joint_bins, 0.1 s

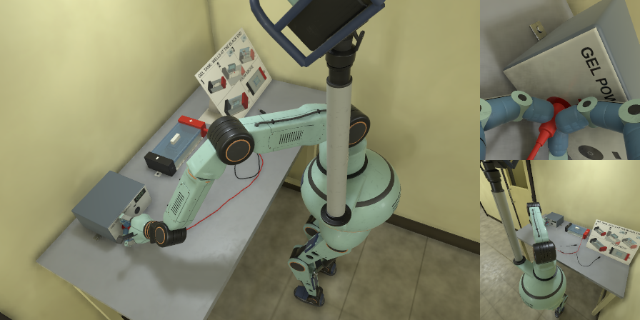R joints -54 65 75 76 -51 18, 558 487 42, 89 0 -45, 23 -86 45, 7, tips 0 -15 132, 4 2 126, -13 5 132. Torso joints 310. Base. Camera -191 844 1078, 38 -56 -74, -88 -47 -9

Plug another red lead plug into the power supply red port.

127 127 130 128 127 129 25 128 126 128 130 129 128 126 129 128 128 128 128 128
